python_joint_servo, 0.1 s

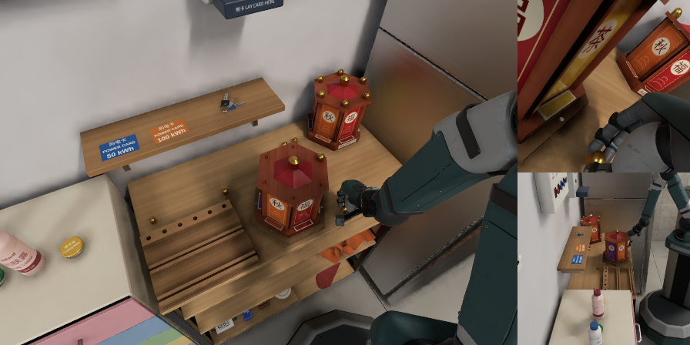R joints 75 23 144 -24 0, 178 -380 32, 0 0 -100, 26 -97 0, 9, tips 15 35 124, 24 60 125, 6 59 125. Torso joints 576. Base. Camera 317 54 730, 13 -58 -80, -98 -20 -1
arm.servo_j([1.309, 0.403, 2.512, -0.420, 0.002])
arm.gripper.move(0.009)
arm.move_thumb(0.015, 0.035, 0.124)
arm.move_index(0.024, 0.060, 0.125)
arm.move_middle(0.006, 0.059, 0.125)
torso.move(0.576)
base.move(0.000, 0.000, 0.000)

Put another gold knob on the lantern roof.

arm.servo_j([1.293, 0.237, 2.521, -0.263, 0.001])
arm.gripper.move(0.000)
arm.move_thumb(0.016, 0.046, 0.121)
arm.move_index(0.023, 0.056, 0.124)
arm.move_middle(0.006, 0.053, 0.123)
